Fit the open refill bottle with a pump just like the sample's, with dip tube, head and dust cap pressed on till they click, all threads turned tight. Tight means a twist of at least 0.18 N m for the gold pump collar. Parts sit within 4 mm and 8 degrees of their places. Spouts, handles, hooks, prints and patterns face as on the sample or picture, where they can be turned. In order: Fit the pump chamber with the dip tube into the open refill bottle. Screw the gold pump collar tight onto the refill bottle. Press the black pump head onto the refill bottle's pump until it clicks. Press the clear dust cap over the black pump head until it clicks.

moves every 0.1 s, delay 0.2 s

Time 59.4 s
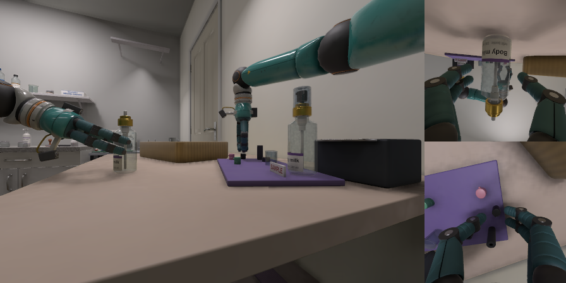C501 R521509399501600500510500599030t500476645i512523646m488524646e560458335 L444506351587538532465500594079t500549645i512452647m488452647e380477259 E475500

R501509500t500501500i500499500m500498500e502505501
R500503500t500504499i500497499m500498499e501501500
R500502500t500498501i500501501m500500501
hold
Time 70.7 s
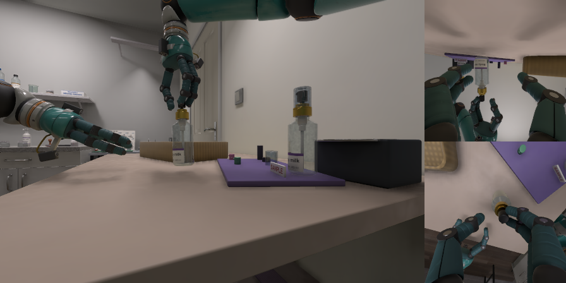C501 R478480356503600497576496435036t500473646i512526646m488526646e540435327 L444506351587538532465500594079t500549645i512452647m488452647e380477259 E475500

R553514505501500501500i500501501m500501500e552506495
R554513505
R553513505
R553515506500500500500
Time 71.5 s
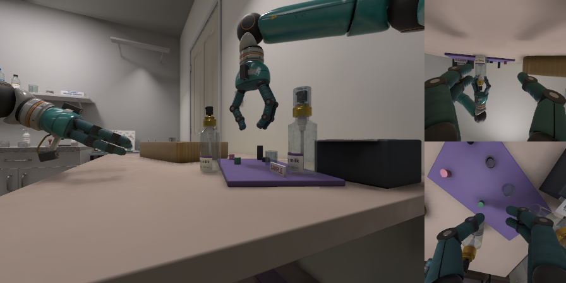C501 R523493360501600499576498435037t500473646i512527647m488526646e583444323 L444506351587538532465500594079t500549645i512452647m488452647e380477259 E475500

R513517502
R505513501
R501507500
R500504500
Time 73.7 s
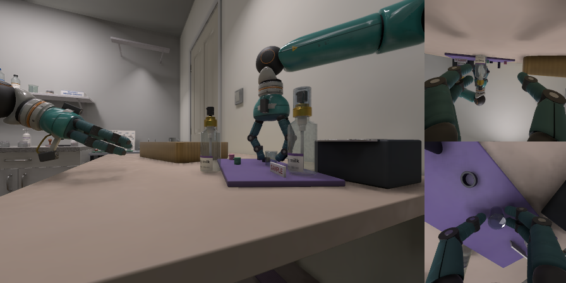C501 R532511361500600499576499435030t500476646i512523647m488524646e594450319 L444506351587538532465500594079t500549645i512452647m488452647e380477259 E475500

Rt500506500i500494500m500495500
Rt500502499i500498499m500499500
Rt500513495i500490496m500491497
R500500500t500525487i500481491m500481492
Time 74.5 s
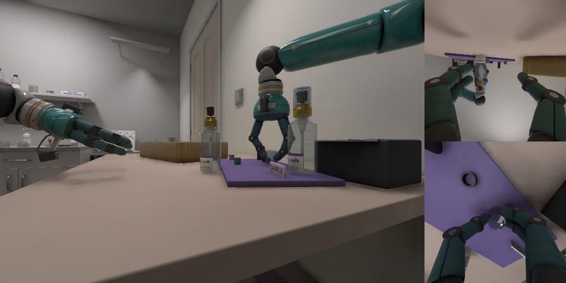C501 R532510361500600499577499436017t500483644i512516646m488519646e594450319 L444506351587538532465500594079t500549645i512452647m488452647e380477259 E475500

R481471497m500475489
R474466496
R467462495500501499500
R463461494e468480509
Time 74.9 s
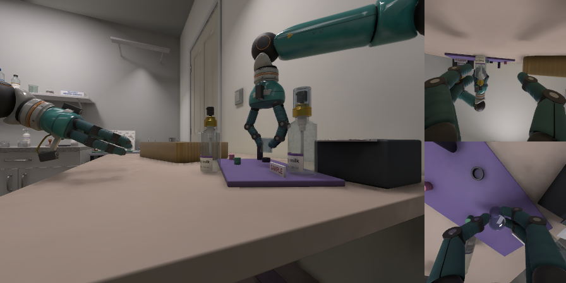C501 R528501360500600499577499436017t500484644i512516646m488519646e590448320 L444506351587538532465500594079t500549645i512452647m488452647e380477259 E475500

R461461493
R461462493
R461466493
R463470494
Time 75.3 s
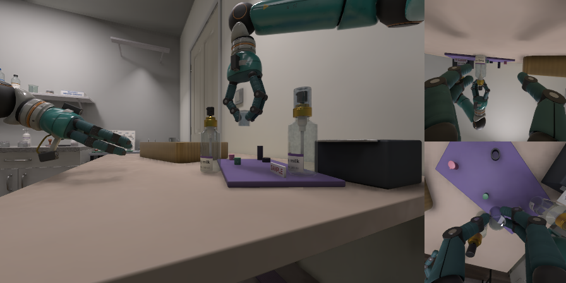C501 R513485358501600499576499435017t500484644i512516646m488519646e577440324 L444506351587538532465500594079t500549645i512452647m488452647e380477259 E475500

R470481495
R478493496
R488502498
R496507500
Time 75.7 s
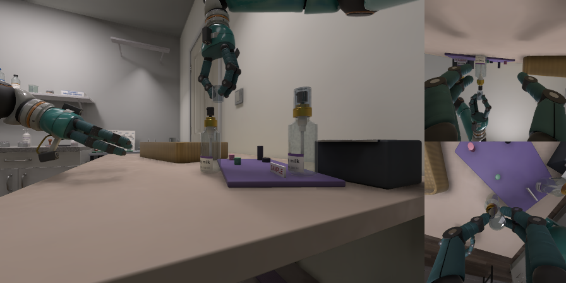C501 R497472355502600499576498435017t500484644i512516646m488519646e562434326 L444506351587538532465500594079t500549645i512452647m488452647e380477259 E475500

R500507500
R501504500
hold
hold
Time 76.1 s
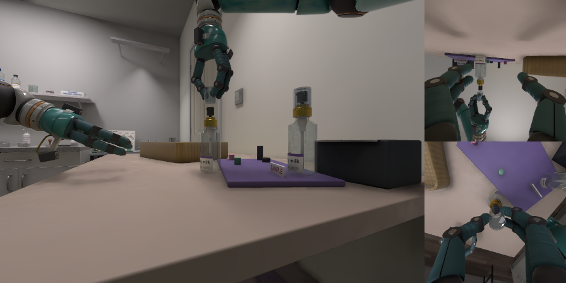C501 R494474355501600499576498435017t500484644i512516646m488519646e560435326 L445506351587538532465500594079t500549645i512452647m488452647e380477259 E475500

hold
R500501501500500499500
R499503501499500498500
R499507500
R500510500e500500500
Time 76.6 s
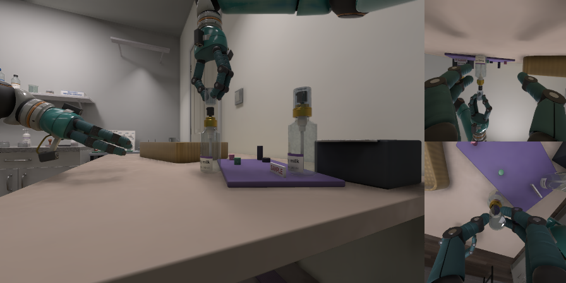C501 R494475355502600499576498435017t500484644i512516646m488519646e560435326 L444506351587538532465500594079t500549645i512452647m488452647e380477259 E475500

R501512500
R500513500
R500511500
R500507500
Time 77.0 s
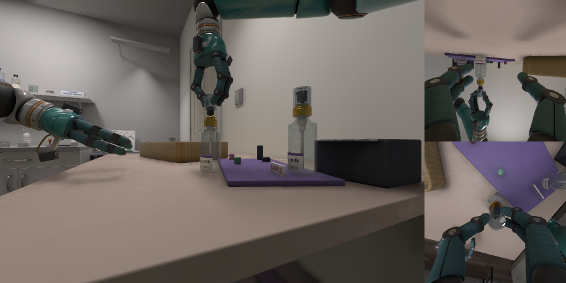C501 R494478355503600499576497435017t500483644i512516646m488519646e560435327 L444506351587538532465500594079t500549645i512452647m488452647e380477259 E475500

R500505500
R500505500t500528486m500473488
hold
hold
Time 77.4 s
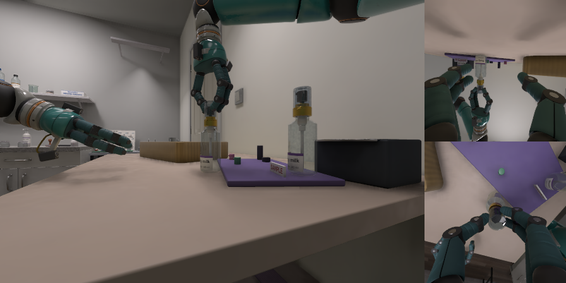C501 R494482355503600498576497435018t500483644i512516646m488519646e561437327 L444506351587538532465500594079t500549645i512452647m488452647e380477259 E475500

hold
R500501501499500500500
R500502501497500500500
R500505500
R500507500
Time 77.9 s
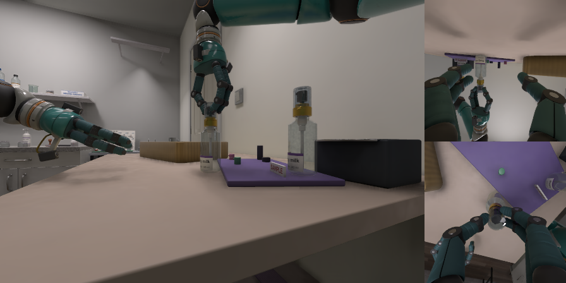C501 R494483355503600498576497435018t500482645i512516646m488519646e561437328 L444506351587538532465500594079t500549645i512452647m488452647e380477259 E475500

R500510500500500499500
R500513500
R500516501
R501518501t500530484m500476490
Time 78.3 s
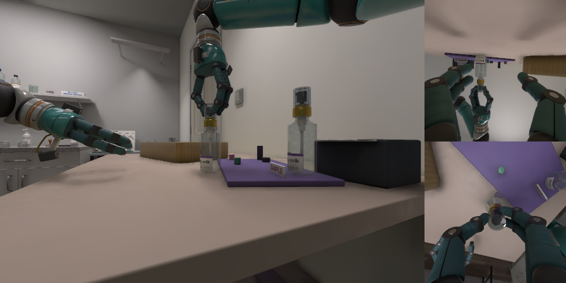C501 R494484355503600496576495435018t500482645i512516646m488519646e560438328 L444505351587538532465500594079t500549645i512452647m488452647e380477259 E475500

R501519501
R501519502
R501519502
hold
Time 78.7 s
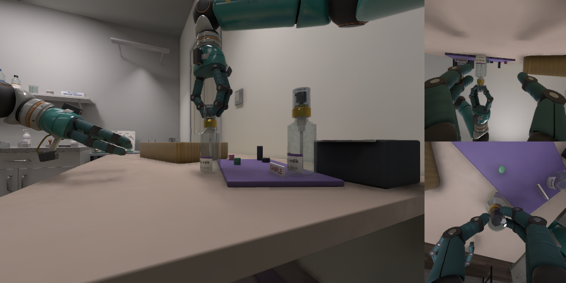C501 R494484355503600497576496435018t500483644i512516646m488520646e561438329 L444505351587538532465500594079t500549645i512452647m488452647e380477259 E475500

hold
R501514501
R501509501
R501504501
R501500501
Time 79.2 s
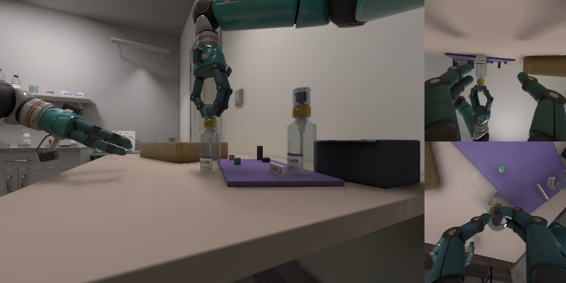C501 R494484355503600496576495435018t500483644i512517646m488520646e560438328 L444506351587538532465500594079t500549645i512452647m488452647e380477259 E475500

R501498500
R500498500
R500498500
hold
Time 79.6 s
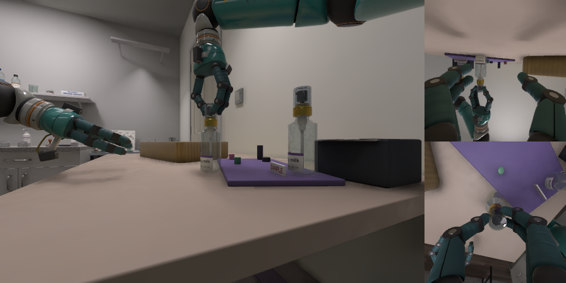C501 R494483355504600496576494435018t500483644i512517646m488520646e560438328 L444505351587538532465500594079t500549645i512452647m488452647e380477259 E475500

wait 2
R500501500
R500502500
R500502500
hold
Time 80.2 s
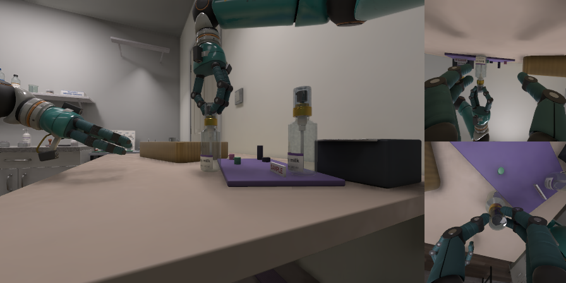C501 R494483355504600496576495435018t500483644i512517646m488520646e560438328 L444505351587538532465500594079t500549645i512452647m488452647e380477259 E475500

hold
Rt500515494i500487496m500486496
R500500500t500499500i500499500m500499500
R500499500t500499500i500501500m500501500
Rt500498500i500502500m500503500
R500499500t500498500i500504500m500504500
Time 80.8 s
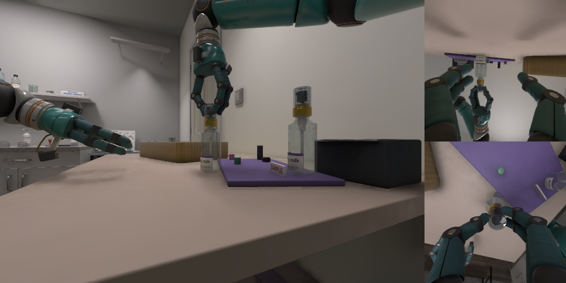C501 R494483355504600496576494435020t500482644i512518647m488521647e560438328 L444506351587538532465500594079t500549645i512452647m488452647e380477259 E475500

Rt500492500i500509500m500508500
R500499500t500483501i500519500m500516500
Rt500481501i500518500m500515500
hold
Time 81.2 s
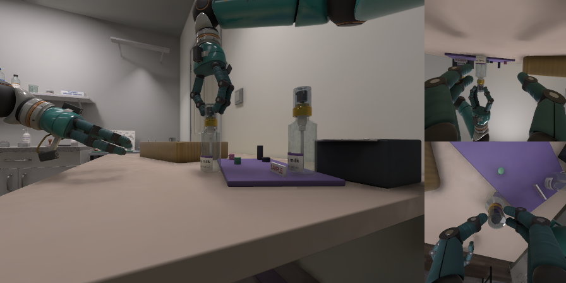C501 R494483355504600496576494435029t500478645i512523647m488526647e560438328 L444506351587538532465500594079t500549645i512452647m488452647e380477259 E475500

hold
hold
R500495500
R500490500t500499500
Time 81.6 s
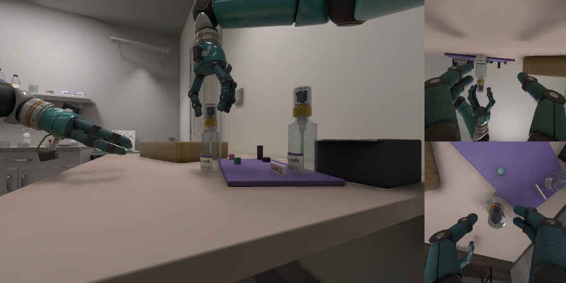C501 R494483355504600496576494435063t500459646i512540647m488540647e560438328 L444506351587538532465500594079t500549645i512452647m488452647e380477259 E475500

R500480500
R501472498e495487494
R503465494
R506463489 L500500500
